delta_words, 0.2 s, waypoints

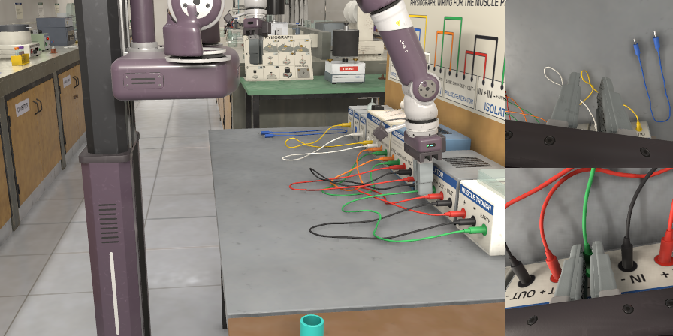R 370 390 1192, 10 100 1, -9 0 100, 11. L 10 170 1816, 0 98 -18, 34 17 93, 23. Base. Camera 1217, 0 28 96, 100 1 0

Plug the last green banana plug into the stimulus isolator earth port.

R away 1 tipaway 0 open 13 L right 0 B500500500
